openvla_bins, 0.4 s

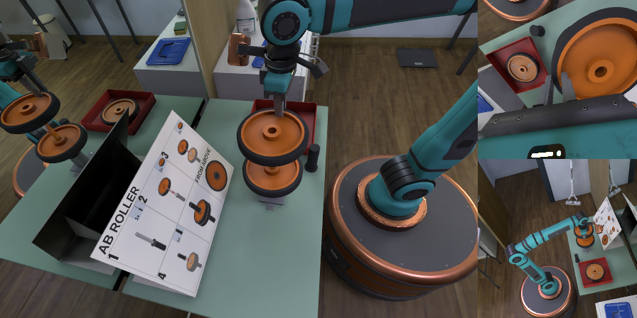R 104 -126 629, 12 60 80, -35 77 -53, 17. Camera 734, -12 -60 -79

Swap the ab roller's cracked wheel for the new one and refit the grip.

133 153 161 127 128 128 0
